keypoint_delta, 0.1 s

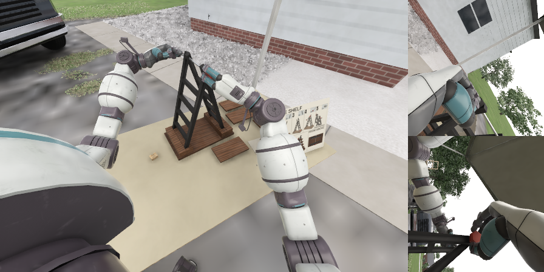R 25 287 538, -47 3 88, -67 -66 -33, 27, tips 21 33 152, 34 78 154, 9 81 154. L -117 283 730, 88 -10 -47, -47 -2 -88, 0, tips 30 -55 100, 26 -61 154, 8 -54 93. Base. Head 34 50. Camera 1473, 0 77 64, 100 0 0

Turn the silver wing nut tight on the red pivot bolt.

R500498499492490496512510506t499517495i499495499m500492497 L500508500500500500500500500t500501500i500504498m501500501 B500500500
